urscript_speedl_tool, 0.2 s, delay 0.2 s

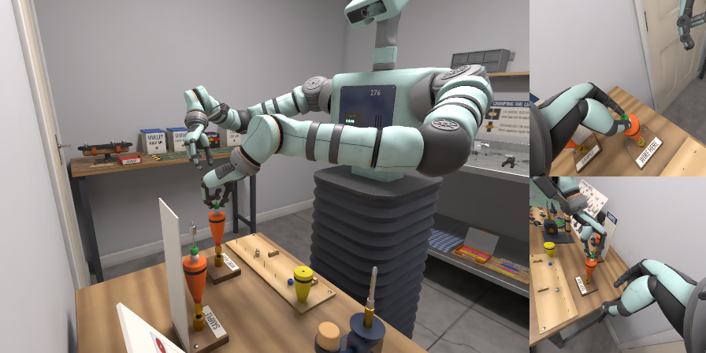R -160 179 726, 35 93 -14, -39 1 -92, 20, tips 13 17 105, 13 61 106, 5 36 62. L -107 233 576, -12 93 34, 94 0 34, 5, tips 13 -26 105, 13 -50 106, 6 -37 56. Base. Camera 407, 0 28 96, 100 -1 0

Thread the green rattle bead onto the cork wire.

speedl(in_tool([0.118, 0.025, 0.196, -0.08, -0.41, 0.31]), a=5) # right
rq_move(235) # right
set_thumb([0.000, -0.002, 0.000]) # right
set_index([0.000, -0.011, 0.000]) # right
set_middle([0.000, 0.000, 0.000]) # right
speedl(in_tool([-0.037, 0.004, -0.068, 0.00, 0.00, 0.00]), a=5) # left
rq_move(216) # left
set_thumb([-0.001, 0.018, 0.000]) # left
set_index([0.000, -0.022, -0.001]) # left
set_middle([0.000, 0.000, 0.007]) # left
set_base([0.000, 0.000, 0.00])
